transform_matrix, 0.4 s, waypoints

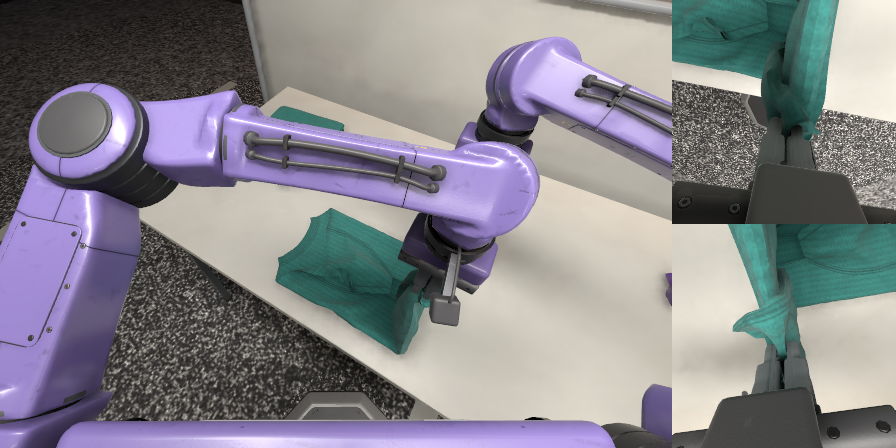R 464 -230 1071, 0 0 -100, 51 86 0, 8. L 298 -131 1062, 0 0 -100, -51 -86 0, 6. Base. Head 0 54. Camera 123 0 1462, 58 0 -81, 0 -100 0
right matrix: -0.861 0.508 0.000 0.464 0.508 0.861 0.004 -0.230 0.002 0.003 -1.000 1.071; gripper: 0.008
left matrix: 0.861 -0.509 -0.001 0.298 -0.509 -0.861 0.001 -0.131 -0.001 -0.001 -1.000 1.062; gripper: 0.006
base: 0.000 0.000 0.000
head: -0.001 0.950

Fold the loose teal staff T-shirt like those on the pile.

right matrix: -0.820 0.573 0.002 0.447 0.573 0.820 0.004 -0.265 0.000 0.004 -1.000 1.072; gripper: 0.006
left matrix: 0.820 -0.573 -0.002 0.287 -0.573 -0.820 0.001 -0.153 -0.002 0.000 -1.000 1.063
base: 0.000 0.000 0.050
head: -0.003 0.950
